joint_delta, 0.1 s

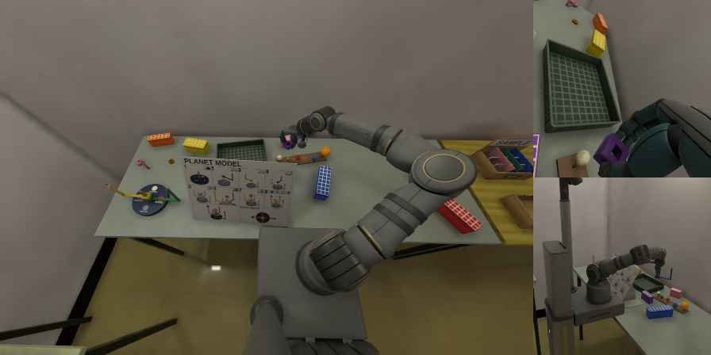R joints 60 58 81 108 -55 36 -11, 513 83 186, 1 -1 -100, 67 74 0, 25, tips 13 20 104, 17 58 105, 4 58 105. Torso joints 575. Base. Camera 7 160 751, 52 1 -86, 2 -100 0

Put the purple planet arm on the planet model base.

R519490571540528537491485t502519494i500487496m500494498 T501
